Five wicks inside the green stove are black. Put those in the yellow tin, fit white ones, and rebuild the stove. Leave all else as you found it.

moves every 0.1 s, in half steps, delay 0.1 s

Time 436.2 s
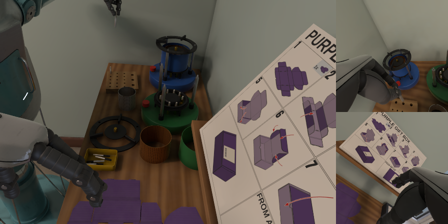C539 R471567292529596497595471488096t515488623i521606624m504606625e375566273 L455578496521595478428500431000t515462624i516445626m506455565e391567541

hold
L500500500
hold
hold
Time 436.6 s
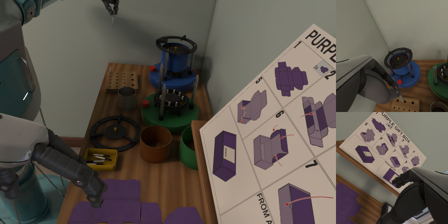C539 R471567292529596496595471488096t515488623i521606624m504606625e375566273 L453578497520596479428500430000t515462624i516445626m506455565e390570541

hold
L501502502
L502504504500498500500
L503506505500496500500
L504508509500496500500t500493498i502509497
L505512511500494500500
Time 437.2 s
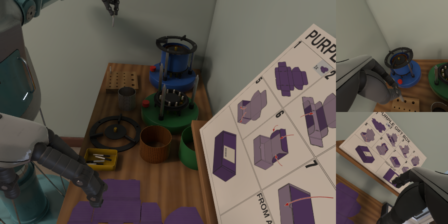C539 R471567292529596496595471488096t515488623i521606624m504606625e375566273 L453578497520596479429500430000t515462624i516445626m506455565e390570541

L507516510500492500500
L507518510500492500500
L510522511500490500500
L510524508500490500500
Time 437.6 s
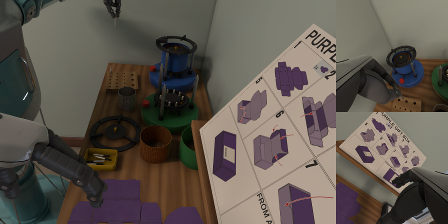C539 R471567292529596496595471488096t515488623i521606624m504606625e376566273 L455581500521596480433500426000t515463624i517446626m506455565e389572541

L513526505500492500500t501494499i500506498m500501500
L516528501500492500500t502495499m500501501
L517528499502494499500m500501502
L517528494502494499500i501506498
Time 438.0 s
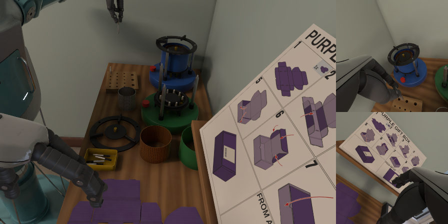C539 R471567292529596496595471488096t515488623i521606624m504606625e376566273 L458587501523596481438499422000t514463625i516446626m506456565e389573541

L517528490m500500502
L518524487499498498500e510492498
L516520486e510488498
L512514488e510486498
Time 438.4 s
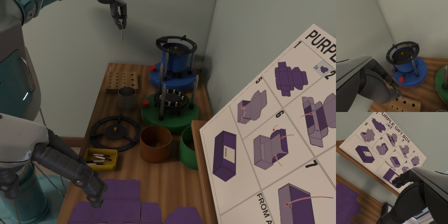C539 R471567292529596496595471488096t515488623i521606624m504606625e376566273 L461593499524596483440500420000t515463625i516446626m506456568e391571541

L507508492e507488497
L507508492500498500500e505488497
L514514487
L521522475500500500500
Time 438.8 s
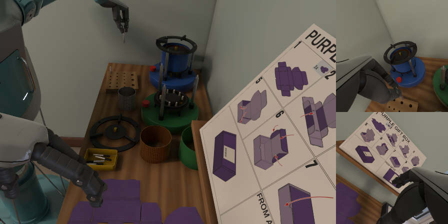C539 R471567292529596496595470488096t515488623i521606624m504606625e376566273 L464595497524596483441500420000t515463625i516446626m506456568e393568541

L529524462500504500500
L530522455
L529518453498504501500
L527514450498506501500t501493498
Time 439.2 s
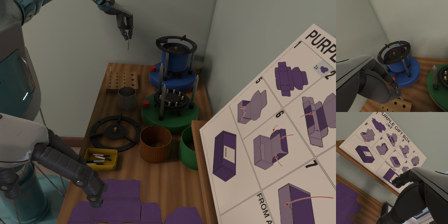C539 R471567292529596496595471488096t515488623i521606624m504606625e375566273 L469600490523596483439500420000t515463625i516446626m506456568e400560538

L530510446500508500500i501507498m500500499
L530508442500510500500t501492498
L532504435499510498500i501508498m500500498
L533500432499510498500i501509497
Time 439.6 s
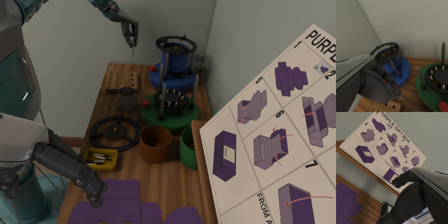C539 R471567292529596496595471488096t515488623i521606624m504606625e375566273 L475602479522596481435500424000t515463625i516445626m506456567e410549531

L532494430500512500500m500500498
L529490438500510500500
L521490455499506498500
L512492474499504498500
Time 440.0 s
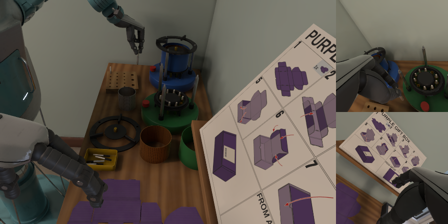C539 R471567292529596496595471488096t515488623i521606624m504606625e375566273 L482601465521596480430500429000t515463625i516446626m506456565e421540520

L509494485500504500500
L507496490
L504498494
L501498497
